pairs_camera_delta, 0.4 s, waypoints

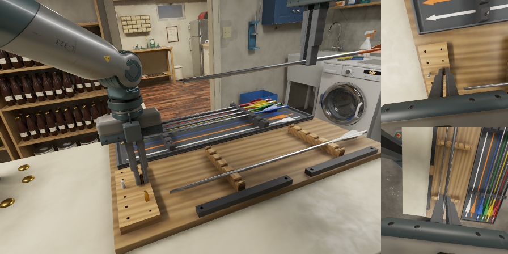R 285 -163 518, 7 91 41, -35 -37 86, 8. L -119 124 520, 7 91 42, 93 -21 30, 7. Base. Camera 373, -7 -91 -42

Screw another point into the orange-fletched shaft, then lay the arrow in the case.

R: position x=+0 y=-1 z=+0 grip=-8 | L: position x=-3 y=-32 z=-15 rotation rx=-0.4 ry=-4.9 rz=-5.1 grip=-7 | base forward=+0 left=+0 turn_left=+0.0
